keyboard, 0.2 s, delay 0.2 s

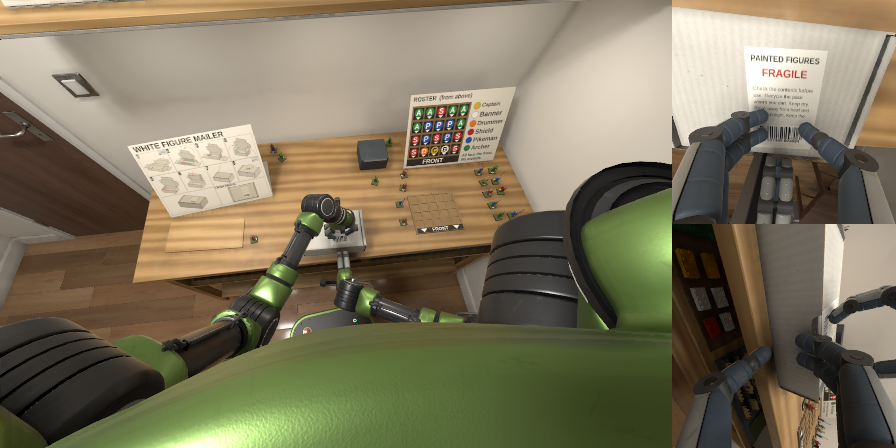R 23 910 268, -8 50 86, -5 -87 50, 26, tips 0 -23 146, 12 21 146, -12 21 146. L 17 864 350, -1 100 1, 100 1 9, 33, tips 0 25 145, 12 -25 146, -12 -25 146. Base. Head -12 66. Camera 949, 0 91 41, 100 0 0

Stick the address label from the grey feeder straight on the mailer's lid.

R> w2 L> a1 r1 z5
